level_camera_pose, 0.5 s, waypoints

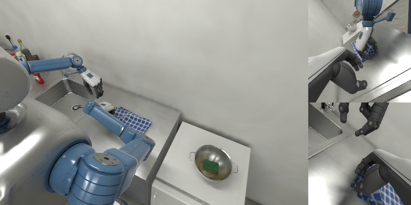R -347 1068 857, -1 100 0, 38 0 93, 31, tips 20 35 177, 33 86 178, 9 88 178, -14 57 94, -30 56 84. L -439 954 996, 1 100 -1, -89 1 45, 50, tips 21 -31 177, 34 -102 178, 9 -102 178, -14 -57 94, -30 -55 85. Camera 1149, 2 72 69, 100 -3 0
R413767464499600500538500593031t500500500i500500500m500500500r500500500l500500500 L390738499501600499411501545050t500500500i500500500m500500500r500500500l500500500

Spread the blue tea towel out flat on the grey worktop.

R414769464500600501538499593020t501500500i500488499m500490500 Lt500499500
